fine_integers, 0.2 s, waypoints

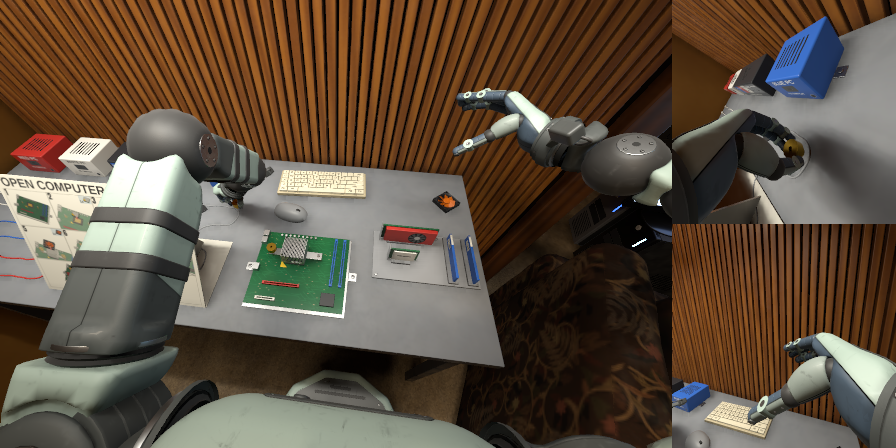R 529 -149 397, 26 83 -50, 94 -8 34, 81, tips 13 -10 103, 18 89 104, 3 90 105, -11 90 102. L 588 365 54, 1 4 -100, -43 -90 -4, 17, tips 13 -22 104, 20 -53 105, 5 -51 105, -8 -36 47. Base. Head 7 54. Camera 127 8 650, 58 7 -82, 12 -99 0
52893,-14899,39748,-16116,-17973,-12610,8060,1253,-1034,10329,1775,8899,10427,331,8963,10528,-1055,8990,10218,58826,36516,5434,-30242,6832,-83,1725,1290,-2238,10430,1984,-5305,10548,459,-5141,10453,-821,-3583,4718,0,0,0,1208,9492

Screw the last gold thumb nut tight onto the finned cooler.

52853,-14935,39760,-16119,-17982,-12617,8060,1251,-1032,10330,1776,8896,10428,329,8961,10529,-1056,8988,10219,52592,24291,9808,-28247,12715,-132,186,1385,-3380,10124,1872,-4583,10339,532,-4650,10274,-816,-3492,4793,-10,-25,-12,1212,9486
